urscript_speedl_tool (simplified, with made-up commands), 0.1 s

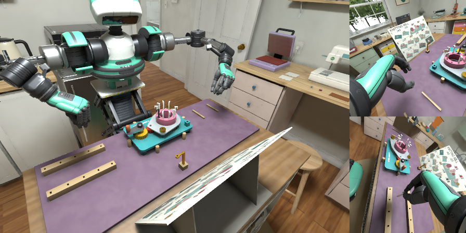R -297 388 491, 0 100 1, 98 -1 20, 0, tips 14 38 124, 16 53 126, 6 45 64, -10 42 57, -21 41 52. L 205 381 772, -37 88 -29, -21 23 95, 31, tips 15 -24 124, 23 -69 125, 6 -70 125, -10 -40 66, -22 -39 60. Base. Camera 558, 2 57 82, 100 -4 0

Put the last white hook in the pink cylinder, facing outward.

right: speedl(in_tool([0.106, 0.196, -0.060, 0.02, 0.02, 0.68]), a=5)
right: rq_move(255)
right: set_thumb([0.000, 0.000, 0.000])
right: set_index([0.000, 0.000, 0.000])
right: set_middle([0.000, 0.000, 0.000])
right: set_ring([0.000, 0.000, 0.000])
right: set_little([0.000, 0.000, 0.000])
left: speedl(in_tool([0.000, 0.000, 0.000, 0.00, 0.00, 0.00]), a=5)
left: rq_move(174)
left: set_thumb([0.000, 0.000, 0.000])
left: set_index([0.000, 0.000, 0.000])
left: set_middle([0.000, 0.000, 0.000])
left: set_ring([0.000, 0.000, 0.000])
left: set_little([0.000, 0.000, 0.000])
set_base([0.000, 0.000, 0.00])
